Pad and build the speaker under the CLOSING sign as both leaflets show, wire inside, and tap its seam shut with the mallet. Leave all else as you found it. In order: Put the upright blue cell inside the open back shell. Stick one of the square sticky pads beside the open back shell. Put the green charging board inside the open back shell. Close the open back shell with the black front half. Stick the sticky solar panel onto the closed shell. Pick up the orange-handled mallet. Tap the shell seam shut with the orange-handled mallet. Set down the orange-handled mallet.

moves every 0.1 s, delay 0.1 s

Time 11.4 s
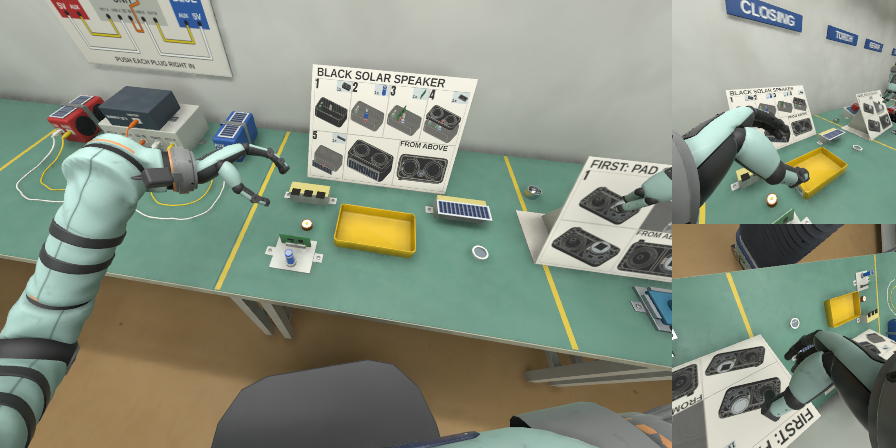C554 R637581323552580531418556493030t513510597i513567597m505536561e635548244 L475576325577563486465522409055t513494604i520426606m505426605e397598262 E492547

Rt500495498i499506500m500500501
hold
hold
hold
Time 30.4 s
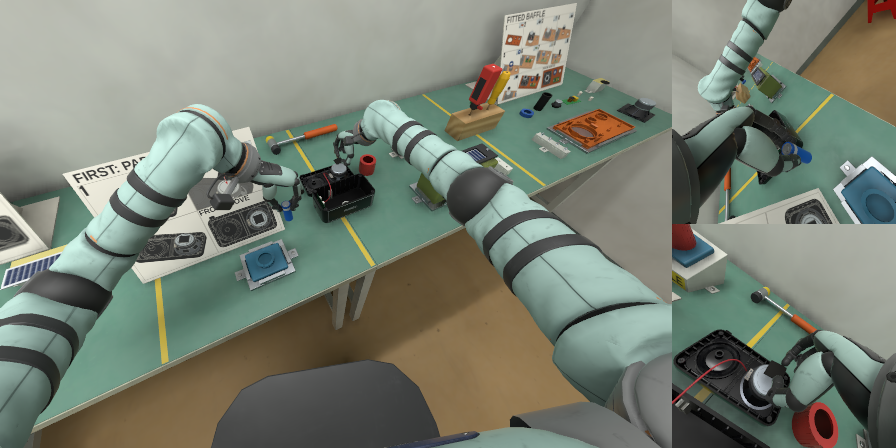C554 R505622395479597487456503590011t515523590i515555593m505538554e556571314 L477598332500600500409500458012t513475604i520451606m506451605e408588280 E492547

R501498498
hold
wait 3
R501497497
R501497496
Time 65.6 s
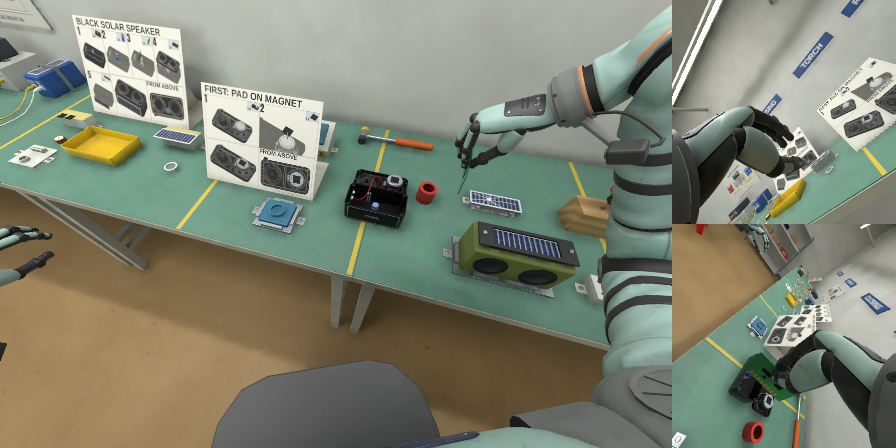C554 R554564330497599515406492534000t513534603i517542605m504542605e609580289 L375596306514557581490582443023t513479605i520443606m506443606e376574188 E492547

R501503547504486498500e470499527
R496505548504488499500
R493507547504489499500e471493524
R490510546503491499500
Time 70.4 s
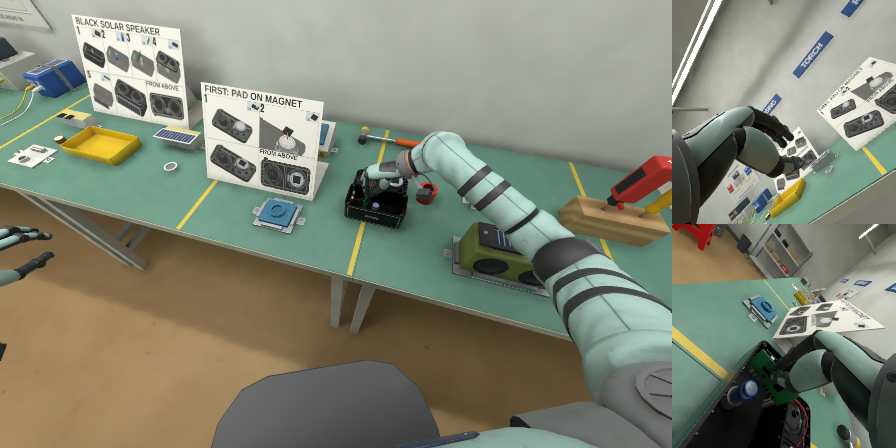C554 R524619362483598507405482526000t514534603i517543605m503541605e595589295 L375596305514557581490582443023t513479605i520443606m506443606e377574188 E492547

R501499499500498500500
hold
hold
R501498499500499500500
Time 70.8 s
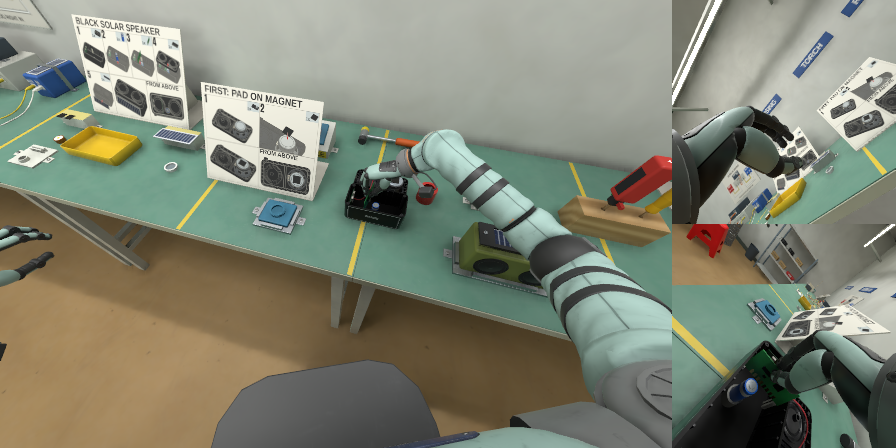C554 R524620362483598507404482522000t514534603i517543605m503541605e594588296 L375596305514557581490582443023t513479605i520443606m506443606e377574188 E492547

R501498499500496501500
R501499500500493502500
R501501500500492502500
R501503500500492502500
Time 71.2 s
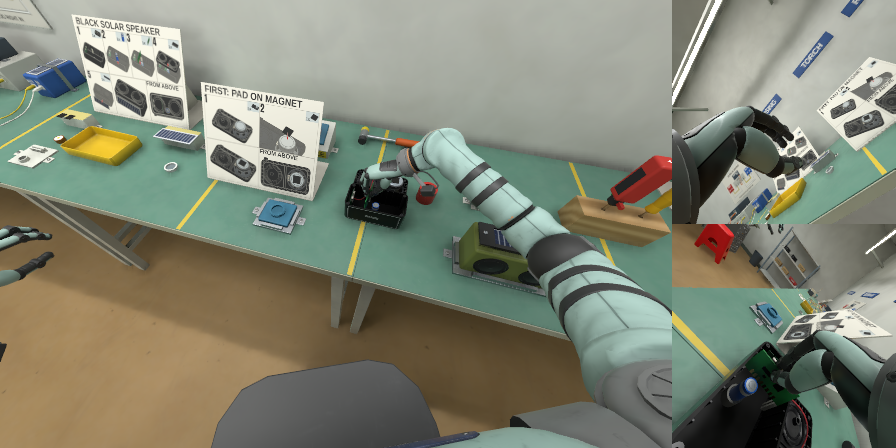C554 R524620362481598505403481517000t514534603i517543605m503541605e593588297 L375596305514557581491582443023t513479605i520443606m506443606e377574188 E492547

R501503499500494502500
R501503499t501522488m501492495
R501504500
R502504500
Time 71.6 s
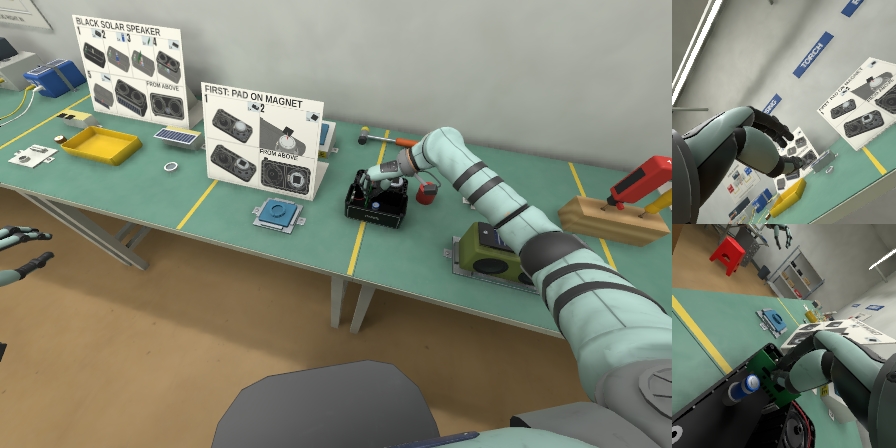C554 R524621362478598504403478508000t514535603i517543605m504541605e591589298 L375596306514557581491582443023t513479605i520443606m506443606e377574188 E492547

R501499500500500500500
R501499500
hold
hold
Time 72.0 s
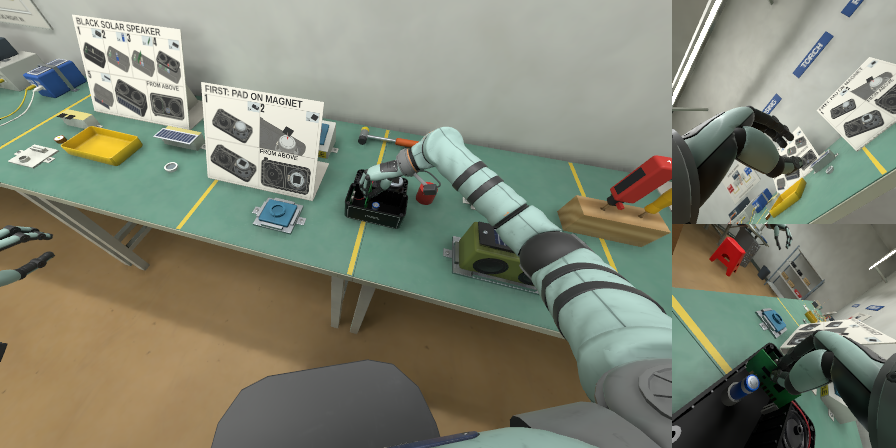C554 R523621362478598504403478508000t515535603i517543605m506541605e591589298 L375596306514557581491582443023t513479605i520443606m506443606e377574188 E492547

hold
Rt500522490i498482491
hold
R502498500
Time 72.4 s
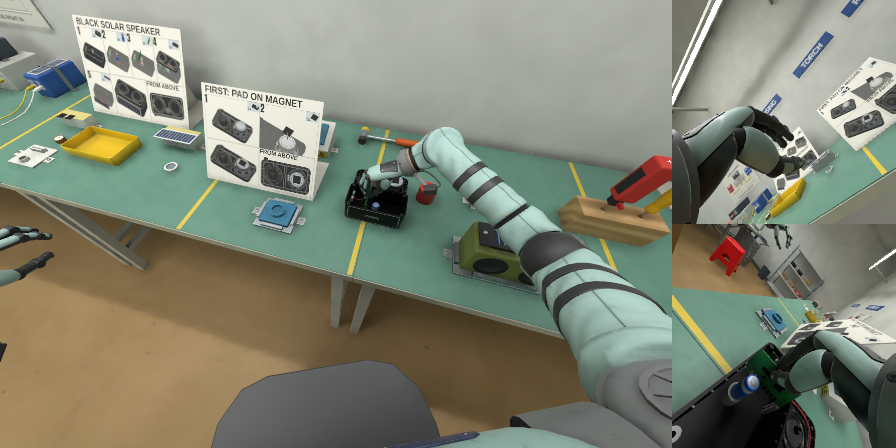C554 R524621362478598504403478508000t514534603i518543606m506541605e591589298 L375596306514557581491582443023t513479605i520443606m506443606e377574188 E492547

R502496500500501499500
R502494500
R502494500
R501495499
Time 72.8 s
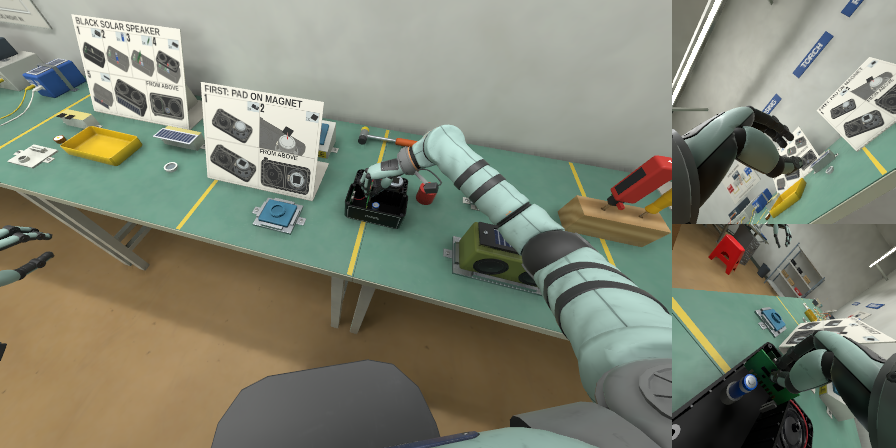C554 R524620362479598504403479509000t514534604i519543605m506541605e591588298 L375596305514557581490582443023t513479605i520443606m506443606e377574188 E492547

hold
hold
hold
R500500499500501500500
R499502499499504500500
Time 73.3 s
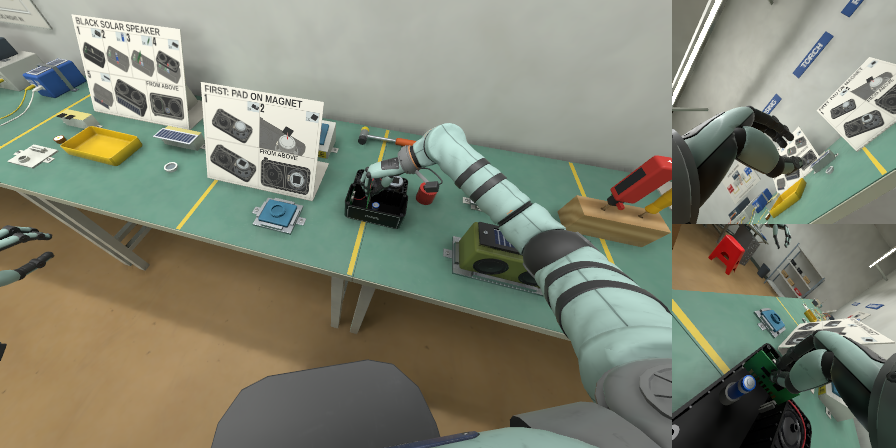C554 R524619362479598504403479509000t514534604i519543605m506541605e591588298 L375596305514557581491582443023t513479605i520443606m506443606e377574188 E492547

R500502499499504500500
R501502499
R501502499
R501502499
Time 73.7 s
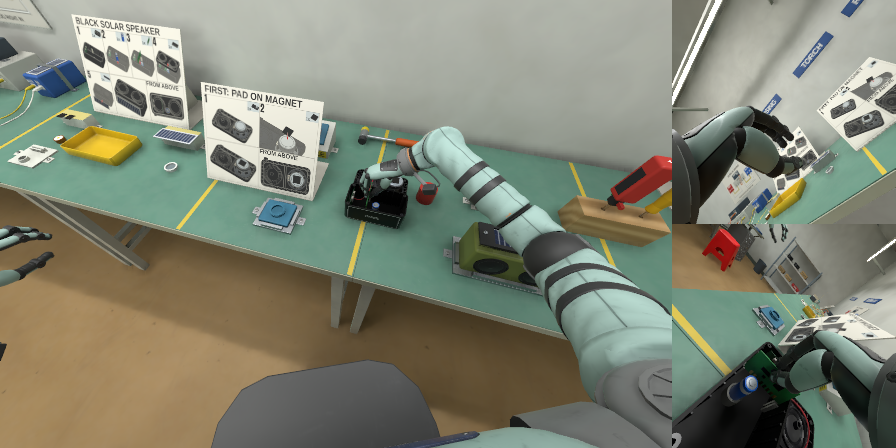C554 R524621362480598504403479513000t514534604i519543605m506541605e592588297 L375596305514557581490582443023t513479605i520443606m506443606e377574188 E492547

R501503499
R500503499
R500503500
R501503500
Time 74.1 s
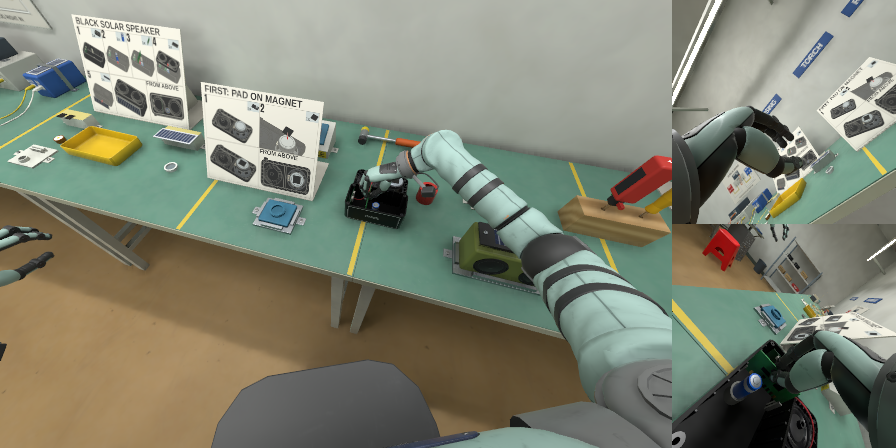C554 R524622362480598504403479513000t514534604i519542605m506541605e591589297 L375596305514557581490582443023t513479605i520443606m506443606e377574188 E492547

R501503499
R501504499
R501504499t501523488i497484492
R501503499
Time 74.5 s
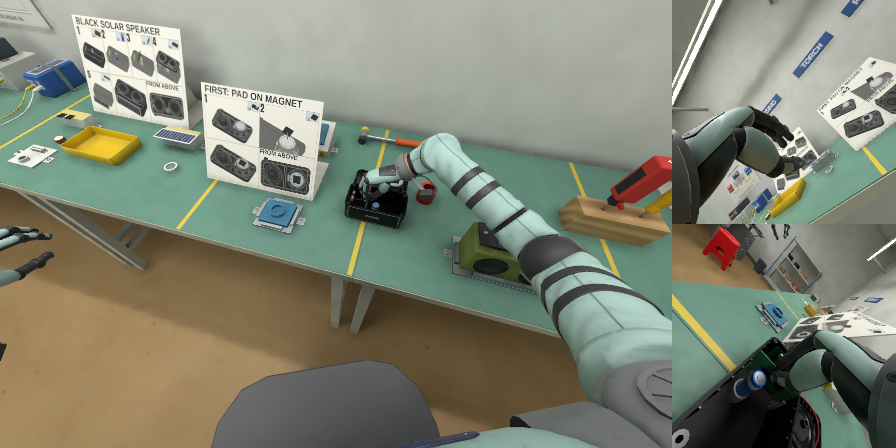C554 R524625362480598504403479514000t514534604i519542605m506541605e591590297 L375596305514557581490582443023t513479605i520443606m506443606e377574188 E492547

R501503499
R501504499
R501503499
R501502499
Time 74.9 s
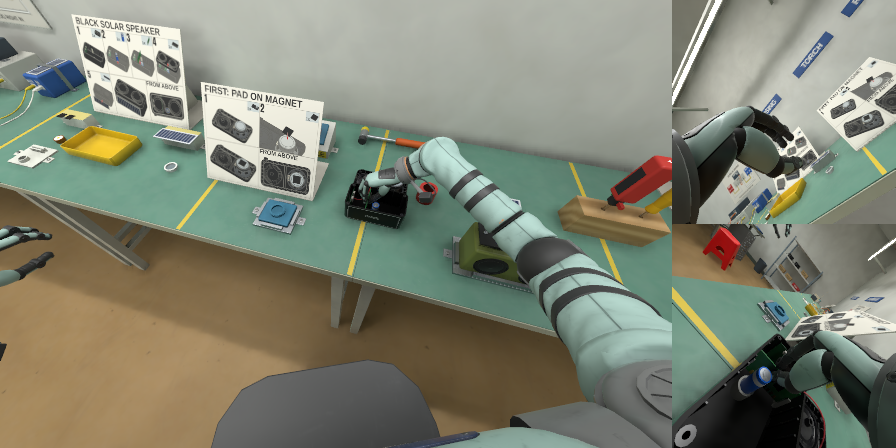C554 R524627362480598504403479514000t514534603i518543605m506541605e590591296 L375596305514557581490582443023t513479605i520443606m506443606e377574188 E492547

R501502499
hold
hold
Rt501520490i498485492
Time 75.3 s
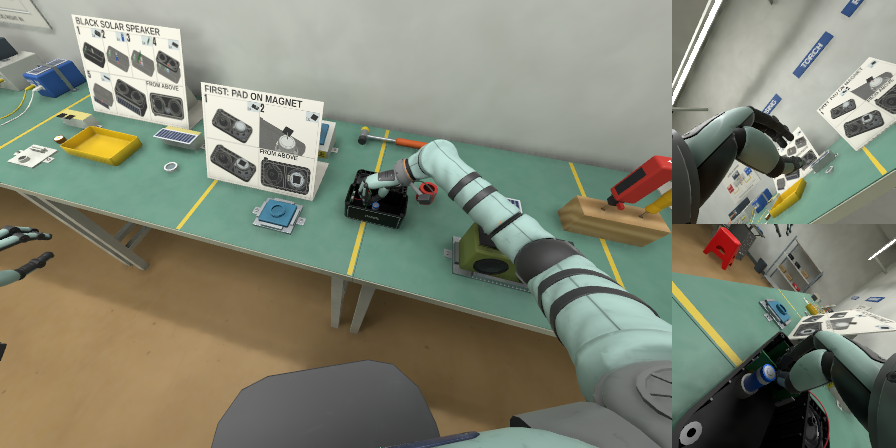C554 R524628362480598504403479513000t514534603i518543605m506541605e590592296 L375596305514557581490582443023t513479605i520443606m506443606e377574188 E492547

Rt500510496i499493497m499496498
Rt500499500i501500500m500501500
Ri501501500
Rt500499500i500502500m501502500
Rt500499500i500502500m501502500
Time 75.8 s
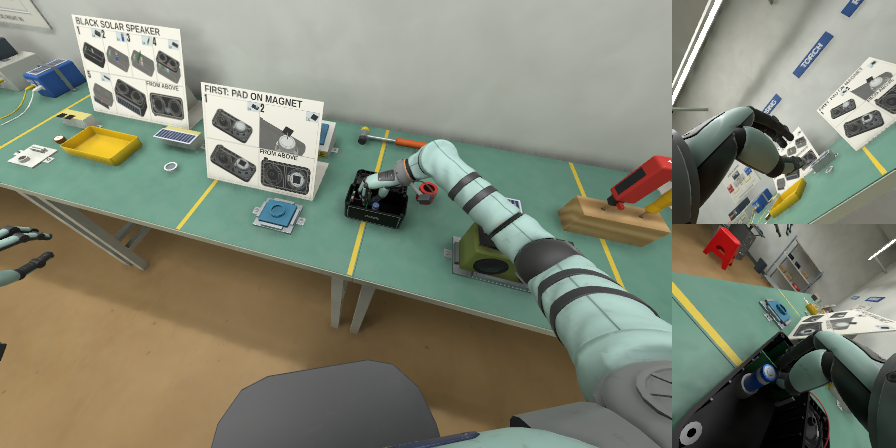C554 R524628362480598504403479513000t515532604i519544606m506543605e590592296 L375596305514557581490582443023t513479605i520443606m506443606e377574188 E492547

Rt500497500i500504500m501504500
Rt499494500i500507500m499507500
Ri499506500
Rt499498501
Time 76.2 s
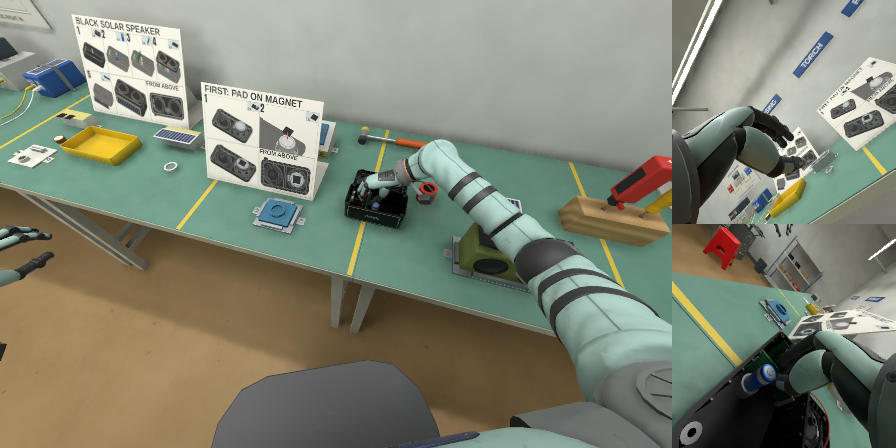C554 R524628362480598504403479513006t514529604i519548606m506547605e590592296 L375596305514557581490582443023t513479605i520443606m506443606e377574188 E492547

Ri499501500m498502500
R501496499
R501492499t499500500
R500486500
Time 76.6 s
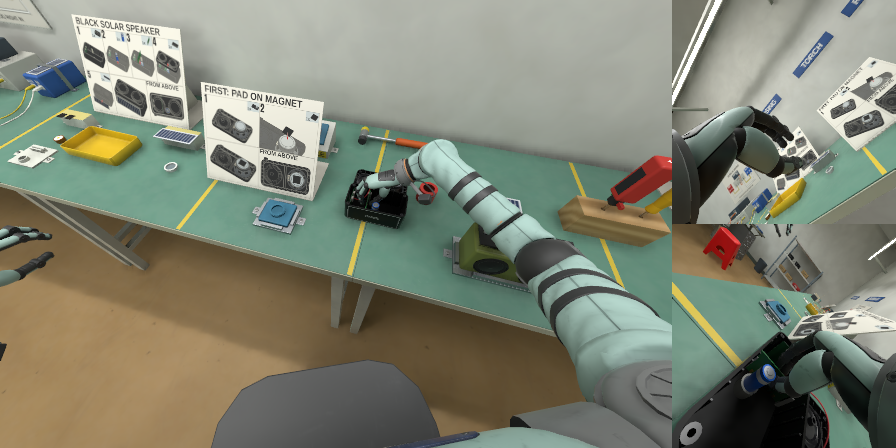C554 R524628362480598504403479514012t513527605i518552606m504551605e590592296 L375596305514557581491582443023t513479605i520443606m506443606e377574188 E492547

R500481500
R501473499
R502465499m500501500
R509465503499504500500t500499500i500501500
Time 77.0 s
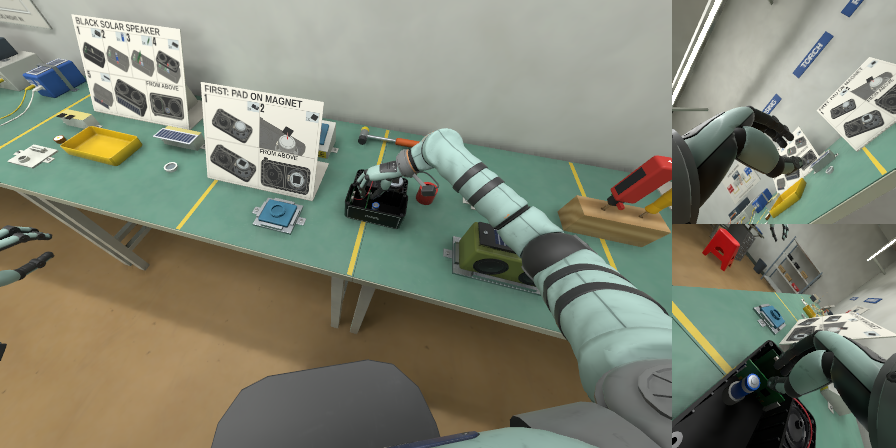C554 R524620362480598504403480513013t513527605i518552606m504552605e592588298 L375596305514557581490582443023t513479605i520443606m506443606e377574187 E492547

R519469508499509501500
R528474512499513502500t500498500i500502500m500502500
R535479514498516502500t500499500i500501500m500501500
R537483514498517503500t500498500i500502500m500502500
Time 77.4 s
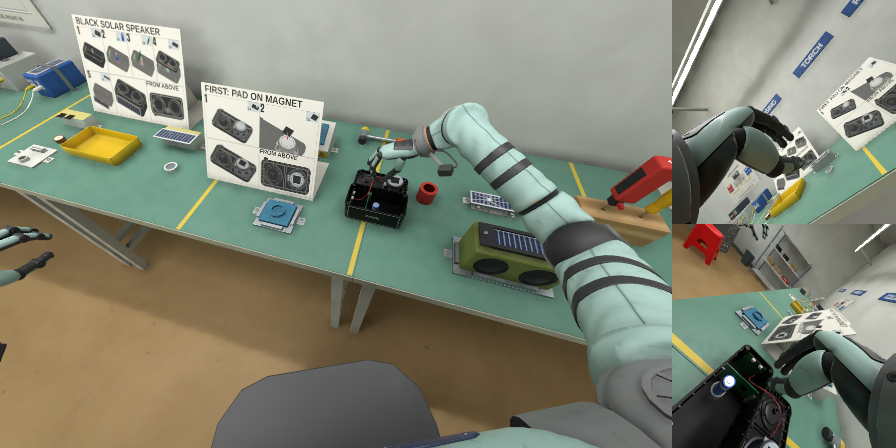C554 R531606366479598505406479526015t513526605i518553606m504553605e598581298 L375596305514557581491582443023t513479605i520443606m506443606e377574188 E492547

R535484513499518503500t500499500i500501500m500501500
R534484511500518503500t500497500i500503500m500503500
R533485509501518503500t500499500i500501500m500501500
R533485508501518502500t500497500i500503500m500503500
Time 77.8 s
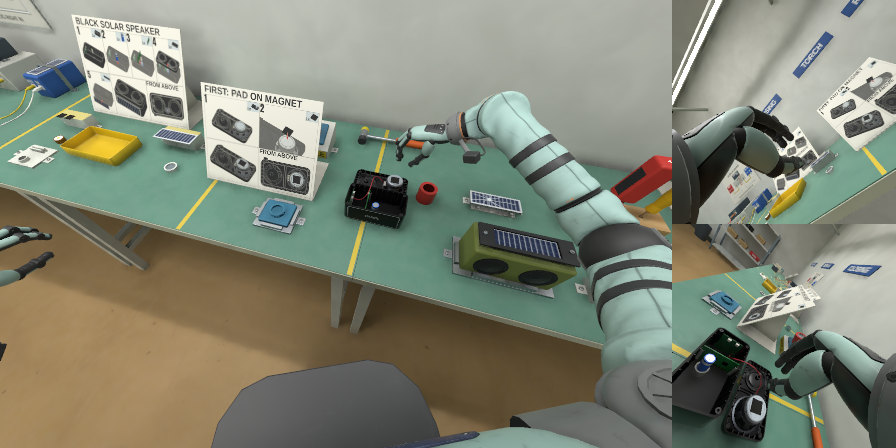C554 R546599372477597509417475551019t512524605i518555606m504555605e606577293 L375596305514557581490582443023t513479605i520443606m506443606e376574188 E492547

R533485507502518502500t501500500i500500499m500501500
R532485506503518503500t500496500i500503500m500504500
R531485505503518503500t500499500i500501500m500501500
R530485504504517503500t500496500i500504500m500504500
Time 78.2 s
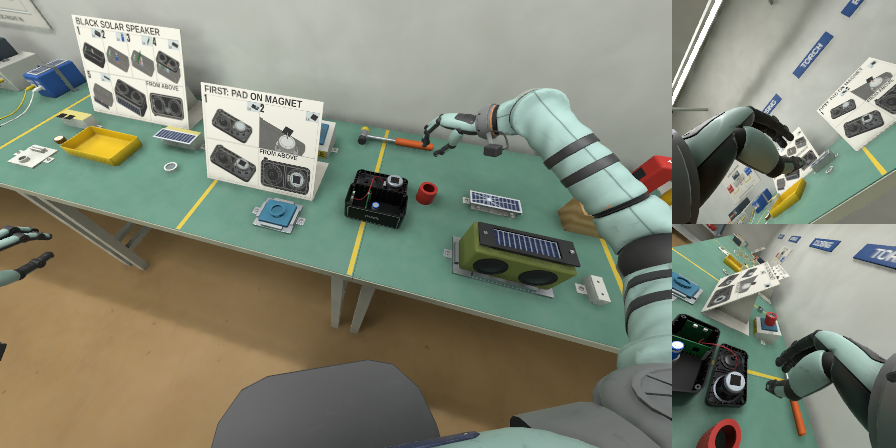C554 R561593376477596518436471571023t513522605i518557605m504557605e614573287 L375596305514557581490582443023t513479605i520443606m506443606e376574188 E492547

R530486503505517503500t500499500i500501500m499500500
R530486501506517504500t500495500i500505500m500504500
R530486499507516504500t500499500i500501500m500501500
R529486497508516503500t500495500i500505500m500505500
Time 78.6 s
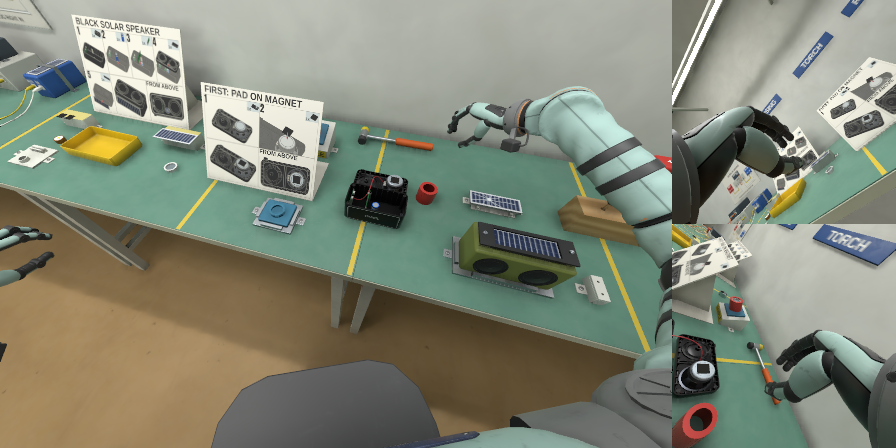C554 R574587378478592531458462583029t512519605i518560605m503560605e621570280 L375596306514557581490582443023t513479605i520443606m506443606e376574188 E492547

R528486494509515503500t500499500i500501500m500501500e510502479
R527487491511514503500t500494500i500505500m500505500e509509476
R527488488513513503500t500499500i501500500m500500499e507515473
R525489482515510502500t500494500i500505500m500505500e504523469
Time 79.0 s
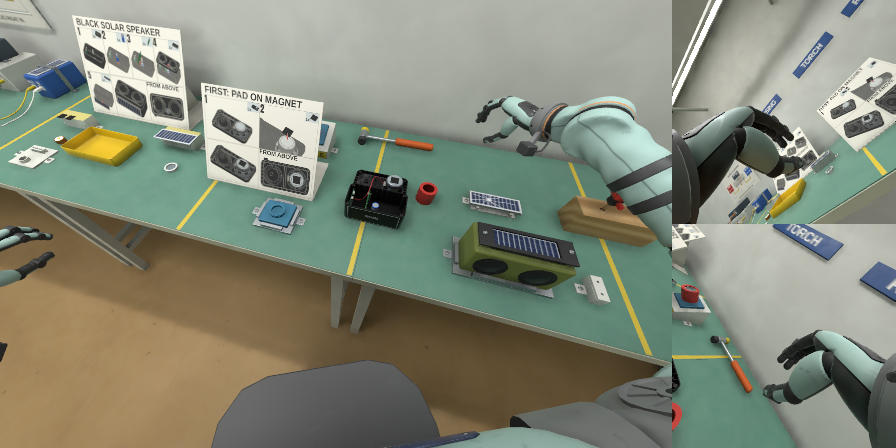C554 R587581377483586548480449584036t512515605i518564605m503564605e626571269 L375596306514557581490582443023t513479605i520443606m506443606e376574188 E492547

R523490476516507502500t501500500i500501500m500501500e501528464
R521492468517502502500t500495500i500506500m500506500e502524457
R517493460517496501500t500495500i500505500m500505500e505511450
R512496455514491500500e514480446
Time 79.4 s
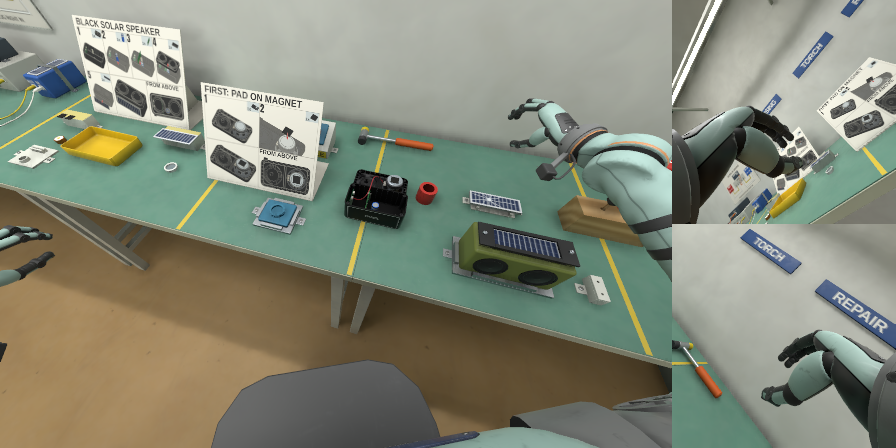C554 R598576367485571569490430570043t513512605i518567605m503567605e628580253 L375596306514557581490582443023t513479605i520443606m506443606e376574188 E492547

R507498453511487500500
R500500457507486500500m500501500
R494502463503487501500
R493503474501490501500
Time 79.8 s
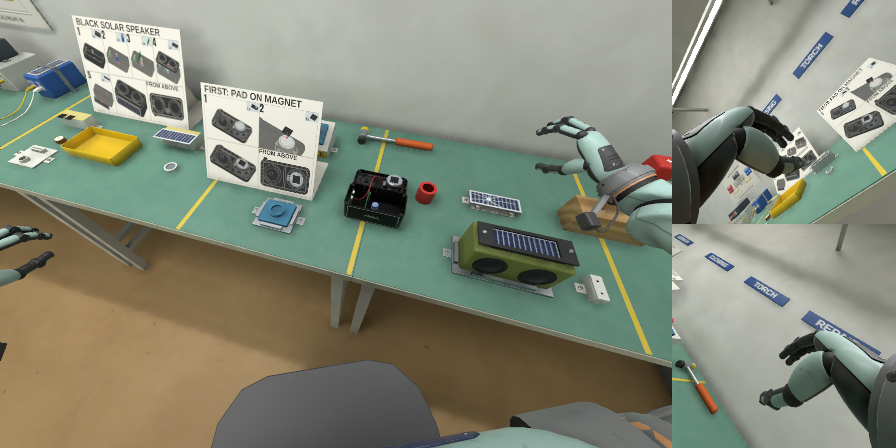C554 R600574348473558576480419555052t512507605i518571605m503572605e634560232 L375596306514557581490582444023t513479605i520443606m506443606e376574188 E492547

R495502484500493500500
R498501492
hold
hold
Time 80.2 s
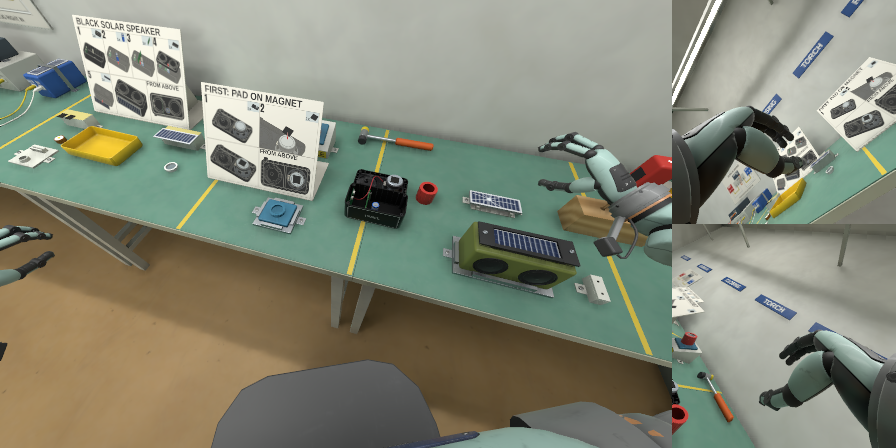C554 R598576339464558573474418552052t512507605i518571605m503572605e635548228 L375596306514557581490582443023t513479605i520443606m506443606e376574188 E492547

hold
hold
B505496501
B517489504
B528482508
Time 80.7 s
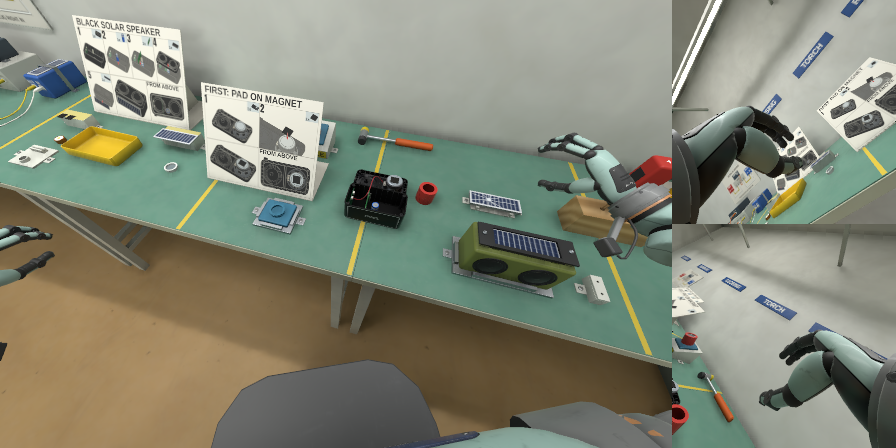C554 R598575340464558574474418552052t512507605i518571605m503572605e636548230 L375596306514557581491582444023t513479605i520443606m506443606e377574189 E492547

B531479509
B526482507
B515489504
hold
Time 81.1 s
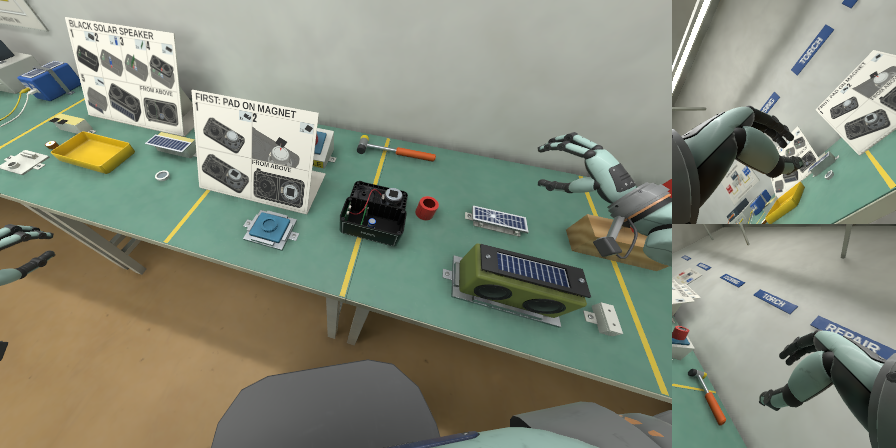C555 R598577339464558573475419552052t512507605i518571605m503572605e634548226 L374596305513558580490581443023t513479605i520443606m506443606e375574186 E492547

hold
hold
R500500503500500500500
hold
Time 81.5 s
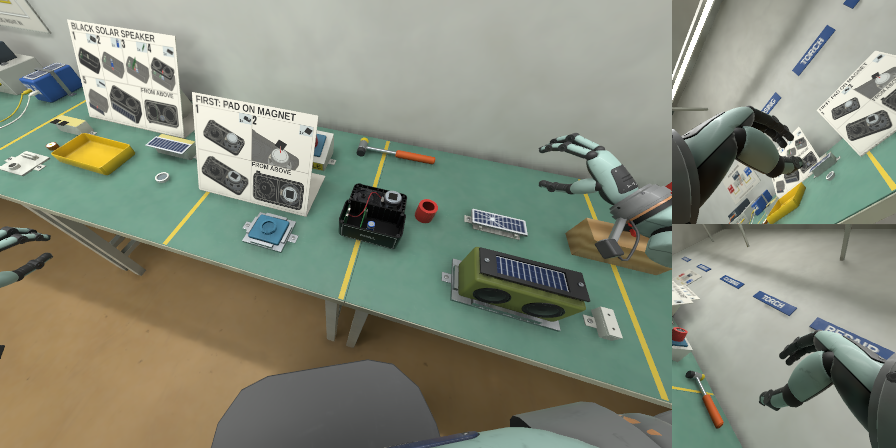C554 R598575339464557574474418551052t512507605i518571605m503572605e636548230 L375596306514557581491582444023t513479605i520443606m506443606e377574190 E492547

hold
R501499499
hold
hold
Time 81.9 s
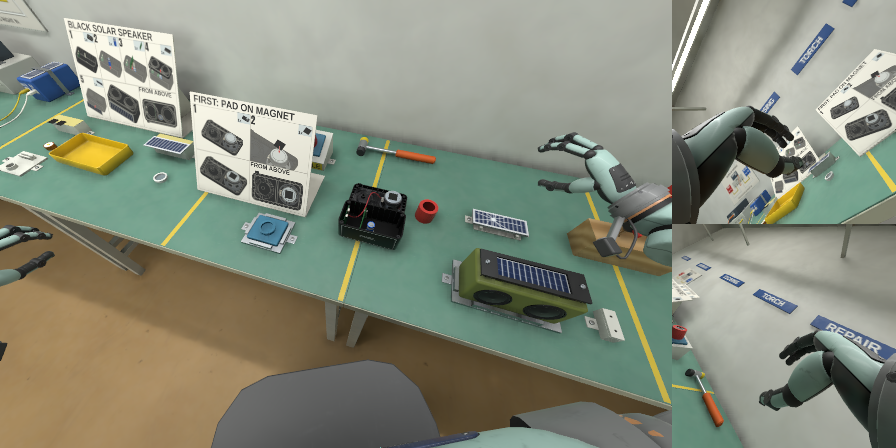C554 R598576339464558573474418552052t512507605i518571605m503572605e635548228 L374596306513558581490582443023t513479605i520443606m506443606e376574187 E492547

hold
Lt500503501i500495500m500498500
Lt499517501i500479499m500487500
Lt499535496i499465494m499470497
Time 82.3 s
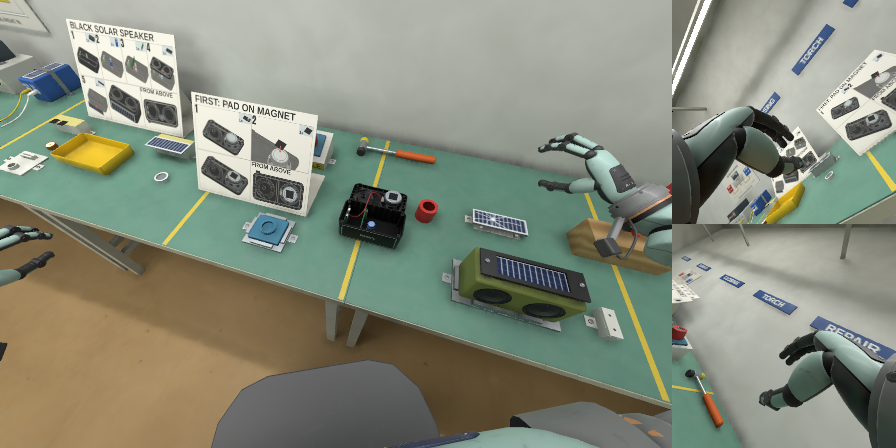C554 R598576340464558574474418552052t512507605i518571605m503572605e635548229 L375596306514557581490582443025t513479605i520442606m506443606e376574188 E492547

Lt498543488i498456485m498458491
Lt499535485i497467485m498464488
Lt501520487m499475487
hold
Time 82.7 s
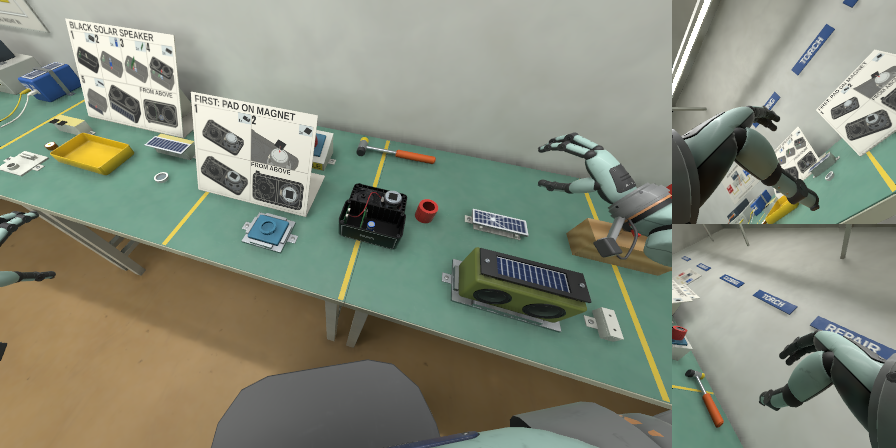C554 R598576340464558574474418552052t512507605i518571605m503572605e635548229 L375596306514557581490582443081t511522597i519397595m504402599e376574188 E492547

Lt501504496
Rt500499500i500501500 Li500499499
R496498501503499500500 Lt500501499
R490497504507497500500i500501500m500501500
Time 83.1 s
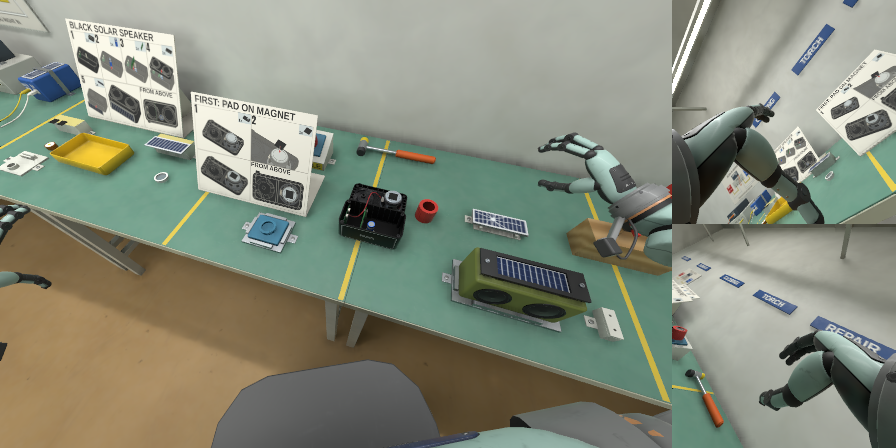C554 R598576340464558574474418552052t512507605i518572605m503572605e635548229 L375596306513557581490582443081t513531589i518390590m504390591e376574188 E492547

R484498507510494500500
R479500509512491500500t500499500i500501500m500502500
R477502511512488499500m500501500
R476504512511486498500t500498500i500501500m500501500
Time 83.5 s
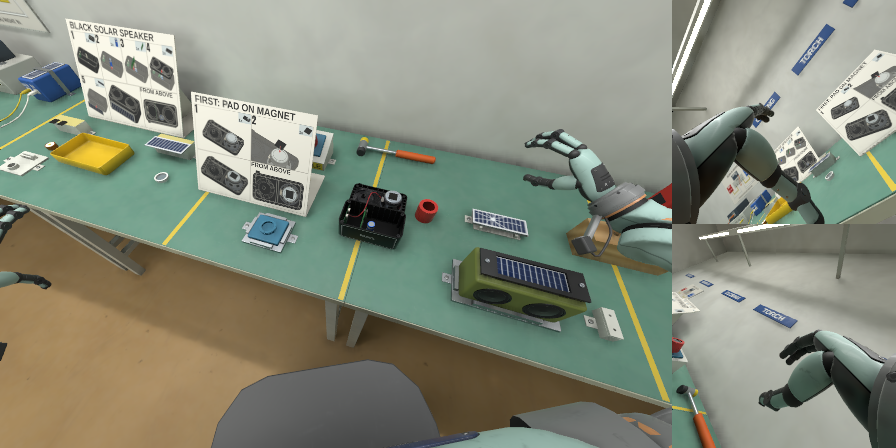C554 R591575343458547578471412537054t512506605i518573605m503573605e635554235 L375596306513557581490582443081t513531589i518390590m504390590e376574188 E492547

R477505511508485497500i500501500
R479505510505484496500i500501500m500501500
R481506510503484495500i500501500
R482507510501484494500t500499500i500501500m500501500
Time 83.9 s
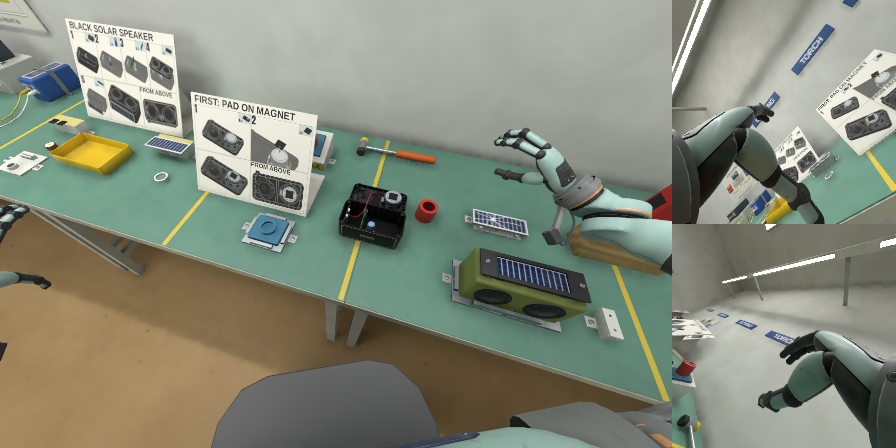C554 R580578348442539572461410517057t512505605i518574605m503574605e634556249 L375596306513557581490582443081t513531589i518390590m504390590e376574188 E492547

R482507509500484493500
R483507508499484493500i500501500m500501500
R484508508499484492500
R485508508498485491500t500499500i500501500m500501500
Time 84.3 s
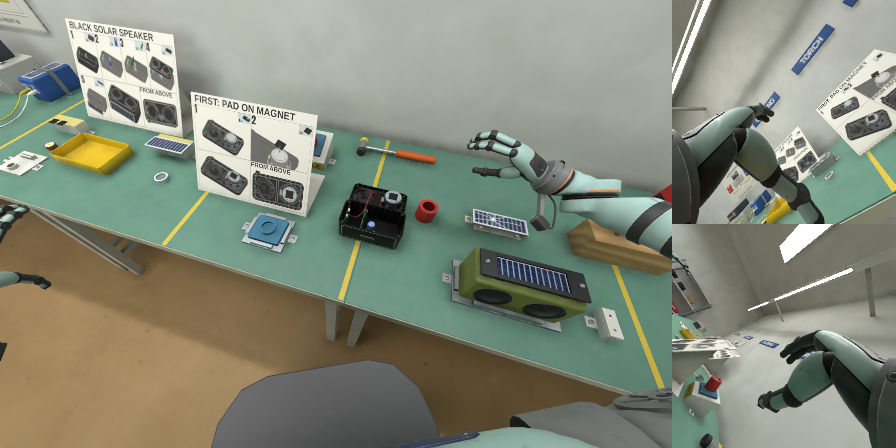C554 R571582352430544556449414505058t512504605i518574605m503575605e631558262 L375596306513557581490582443081t513531589i518390590m504390590e376574188 E492547

R485508508497486490500
R485509508497486489500i500501500m500501500
R485509507497487488500
R485509507497488487500t500499500
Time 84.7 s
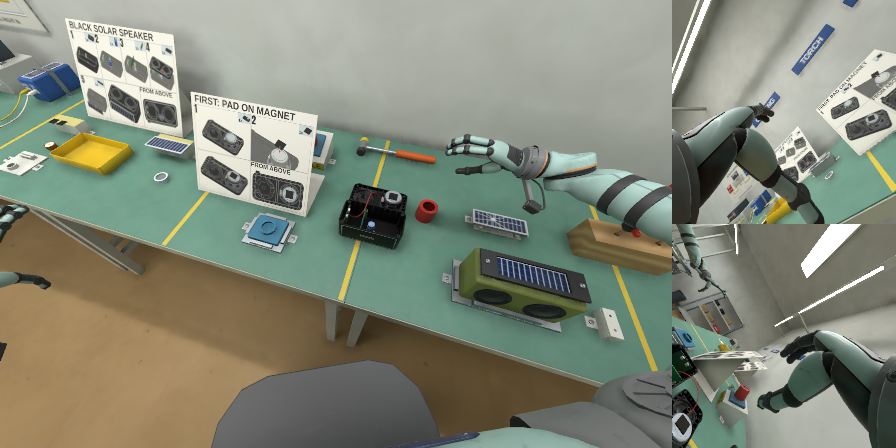C554 R564587355426556537437422494060t512503605i518575605m503575605e626561275 L375596306513557581490582443081t513531589i518390590m504390590e376574188 E492547

R486509507497488486500
R486510507497489486500
R486510506498490486500
R486510506498491485500
